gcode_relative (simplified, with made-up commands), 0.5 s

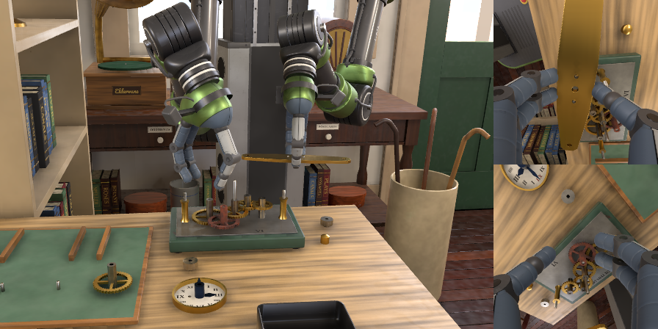R 488 -342 148, -2 -2 -100, -82 -57 3, 41, tips 0 -30 146, 12 28 146, -12 28 147. L 406 -139 139, -2 1 -100, 92 -40 -2, 32, tips 0 24 145, 12 -25 147, -12 -25 147. Base. Camera 1265 -559 441, -89 33 -32, 34 94 2

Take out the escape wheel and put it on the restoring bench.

T1 G91 G1 X-42.3 Y97.4 Z-13.2 A-0.9 B1.2 C3.4 S17.9
T1 M100 (thumb) 0.0 7.8 -0.1
T1 M100 (index) 0.0 -5.5 0.1
T1 M100 (middle) 0.0 -5.5 0.1
T2 G91 G1 X-4.5 Y35.1 Z-48.3 A0.1 B0.1 C-2.3 S17.4
